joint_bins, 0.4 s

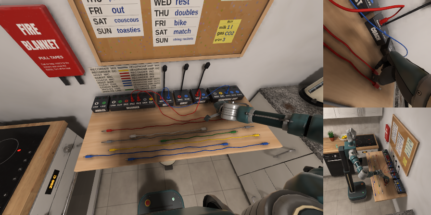R joints 77 75 -112 106 21 -51 60, 502 -422 941, 1 -43 -90, 100 0 1, 8, tips 15 31 125, 15 63 125, 7 44 74, -10 40 66, -21 39 60. Torso joints 826. Base. Head -7 52. Camera 128 -15 1541, 62 -7 -78, -12 -99 0

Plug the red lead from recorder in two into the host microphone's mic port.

127 127 128 127 127 128 130 22 128 128 128 128 128 128 128 128 128 128 128 128 128 128 128 128 128 128 128 128 128
